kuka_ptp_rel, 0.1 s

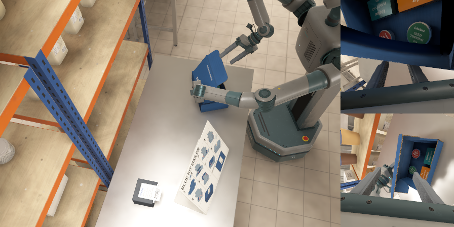R joints 125 15 -110 125 -111 79 24, 593 -15 303, 72 -2 -70, -70 -1 -72, 90. L joints 85 15 -101 51 -53 60 23, 779 4 56, 0 -58 -82, 0 82 -58, 49. Torso joints 689. Base. Camera 1044 1074 1626, -5 -51 -86, -98 17 -5

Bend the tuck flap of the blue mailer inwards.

R: PTP_REL {A1 -1.04, A2 -0.25, A3 1.43, A4 -7.63, A5 7.80, A6 1.24, A7 -9.06}
L: PTP_REL {A1 0.03, A2 0.09, A3 -0.01, A4 0.17, A5 -0.02, A6 -0.06, A7 0.06}
